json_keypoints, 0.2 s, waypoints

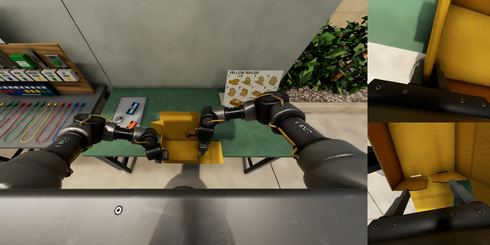R 420 -105 88, 0 0 -100, 100 5 0, 91. L 375 142 29, 18 0 -98, -1 -100 0, 22. Base. Head 0 56. Camera 118 0 811, 56 0 -83, 0 -100 0
{"right": {"points": [420.1, -105.8, 207.6, 365.1, -108.2, 87.4, 475.8, -102.4, 87.8]}, "left": {"points": [353.2, 142.2, 147.1, 374.5, 120.5, 29.1, 375.2, 162.9, 29.1]}, "base": [0.0, 0.0, 0.000], "head": [-0.001, 0.978]}

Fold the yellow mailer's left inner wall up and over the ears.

{"right": {"points": [421.3, -104.7, 198.5, 371.9, -106.9, 78.8, 469.3, -103.5, 78.2]}, "left": {"points": [354.4, 141.2, 146.2, 376.1, 120.3, 28.2, 376.4, 162.3, 28.3]}, "base": [0.3, 0.0, 0.000]}
